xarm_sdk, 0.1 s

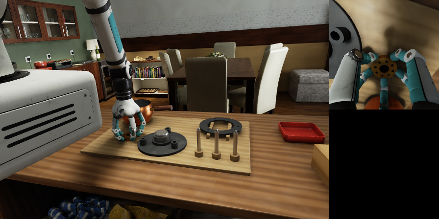R 572 227 27, 0 0 -100, 47 88 0, 53, tips 0 -35 147, 33 -11 147, 20 28 147, -20 28 147, -33 -11 147. Base. Camera -24 -320 393, 80 50 -32, 51 -86 -7
arm.set_servo_cartesian([571.6, 227.4, 27.2, 180.0, -0.1, 152.0])
arm.set_gripper_position(286)
arm.move_thumb(0.0, -34.6, 146.8)
arm.move_index(33.5, -11.0, 146.5)
arm.move_middle(20.4, 28.4, 146.9)
arm.move_ring(-20.3, 27.8, 146.9)
arm.move_little(-32.5, -10.7, 146.8)
base.move(0.0, 0.0, 0.0)

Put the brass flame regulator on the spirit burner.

arm.set_servo_cartesian([571.7, 227.3, 28.0, 180.0, -0.1, 152.0])
arm.set_gripper_position(200)
arm.move_thumb(0.0, -21.6, 141.7)
arm.move_index(15.5, -4.9, 139.5)
arm.move_middle(9.4, 12.4, 138.9)
arm.move_ring(-8.3, 11.8, 138.9)
arm.move_little(-13.5, -4.7, 138.8)
base.move(-0.2, 0.0, 0.0)
